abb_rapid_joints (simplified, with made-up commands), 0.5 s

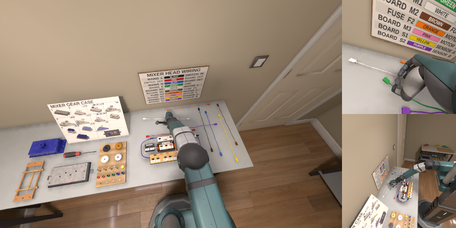R joints -94 83 57 -1 31, -27 733 45, -32 12 -94, 34 94 0, 2, tips 18 35 106, 18 59 108, 6 43 74. Torso joints 813. Base. Head 82 58. Camera -50 241 931, 7 52 -85, 99 -14 0
MoveAbsJ [-94.4,82.8,56.9,-1.1,31.2], v10, fine, tool0;
g_MoveTo 1.6;
Set_thumb [18.0,34.7,106.2];
Set_index [18.3,59.3,107.7];
Set_middle [6.4,43.3,74.4];
Set_torso [813.3];
Set_base [0.0,0.0,0.0];
Set_head [82.0,58.1];

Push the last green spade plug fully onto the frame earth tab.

MoveAbsJ [-95.0,91.5,46.7,0.4,31.4], v100, fine, tool0;
g_MoveTo 1.3;
Set_thumb [18.1,34.8,106.2];
Set_index [18.1,58.9,107.7];
Set_middle [6.0,43.5,73.9];
